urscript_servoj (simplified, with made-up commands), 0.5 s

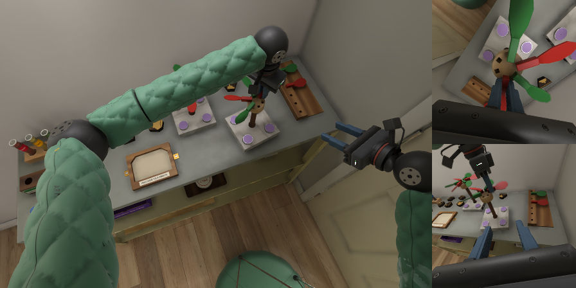R joints -14 6 -2 137 33 -66 154, 571 -138 1102, 72 51 -47, 58 -81 0, 47. L joints 57 30 -72 101 60 -91 22, 743 33 1061, 6 -5 -100, 68 73 0, 10. Torso joints 946. Base. Camera 280 160 1696, 41 4 -91, -2 -100 -5
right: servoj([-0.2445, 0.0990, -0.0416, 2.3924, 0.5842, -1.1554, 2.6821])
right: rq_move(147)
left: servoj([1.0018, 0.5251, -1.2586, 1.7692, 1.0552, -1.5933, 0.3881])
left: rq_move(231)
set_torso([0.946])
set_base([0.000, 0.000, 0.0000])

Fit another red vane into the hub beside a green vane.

left: servoj([0.9485, 0.5161, -1.1838, 1.7620, 0.9798, -1.6681, 0.9447])
left: rq_move(254)
set_base([0.000, 0.000, -0.0001])
